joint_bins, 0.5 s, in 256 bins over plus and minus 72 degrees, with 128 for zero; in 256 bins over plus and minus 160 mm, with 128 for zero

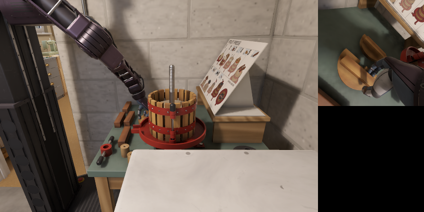R joints 49 3 -113 61 33 -51 94, 410 48 38, -28 1 -96, 96 0 -28, 33, tips 12 17 104, 20 62 105, 5 62 105, -9 34 56, -18 33 50. Torso joints 846. Base. Camera 523 -737 423, -5 92 -38, 100 4 -3

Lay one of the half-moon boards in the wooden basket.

128 128 128 127 128 129 128 72 128 132 128 128 124 128 128 124 128 128 128 128 128 128 128 128 128 128 128
